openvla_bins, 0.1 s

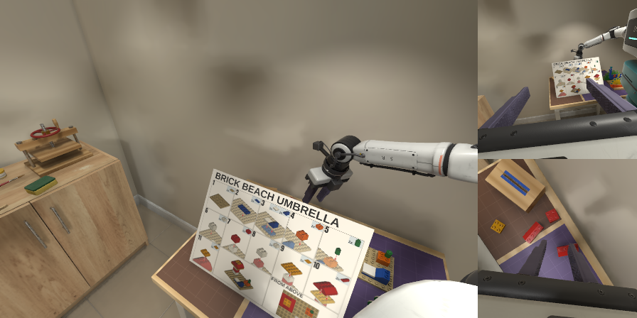R 267 145 755, -8 66 74, 96 -15 25, 48. L -402 210 123, 59 -28 76, 80 28 -52, 128. Base. Head -37 32. Camera 621, 0 -85 -53

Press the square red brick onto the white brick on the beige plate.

120 122 140 129 111 118 96 128 128 128 128 128 128 255 128 128 128 128 128
